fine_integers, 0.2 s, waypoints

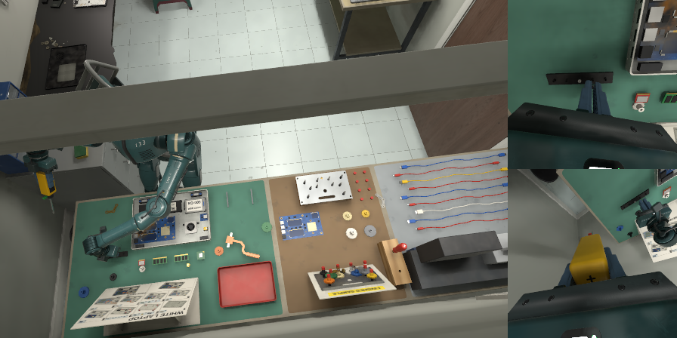R 336 -289 350, 58 -8 -81, 14 99 0, 42. L 539 -59 45, 0 1 -100, -2 100 1, 5. Base. Camera 650 662 1529, -39 -10 -92, -16 99 -3
33608,-28881,35014,1798,25140,-543,4183,53898,-5887,4483,-385,31369,81,505,0,0,0

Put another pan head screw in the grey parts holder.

33596,-28875,35122,1797,25122,-546,3197,53582,-5910,3687,-387,31365,78,441,-2,6,0
